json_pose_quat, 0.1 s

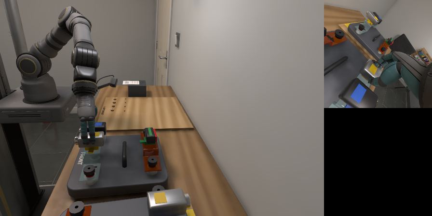R 363 -433 131, 0 1 -100, 4 -100 -1, 33, tips 12 16 105, 21 61 106, 5 62 106. Base. Camera 479 -910 424, 15 90 -40, 99 -14 5
{"arm": {"position": [0.363, -0.433, 0.131], "rotation": [0.005, -1.000, -0.021, 0.002], "gripper": 0.033, "thumb": [0.012, 0.016, 0.105], "index": [0.021, 0.061, 0.106], "middle": [0.005, 0.062, 0.106]}, "base": [0.000, 0.000, 0.000]}

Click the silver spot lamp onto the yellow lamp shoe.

{"arm": {"position": [0.363, -0.432, 0.132], "rotation": [0.006, -1.000, -0.022, 0.002], "gripper": 0.035, "thumb": [0.012, 0.014, 0.105], "index": [0.021, 0.063, 0.106], "middle": [0.005, 0.063, 0.106]}}
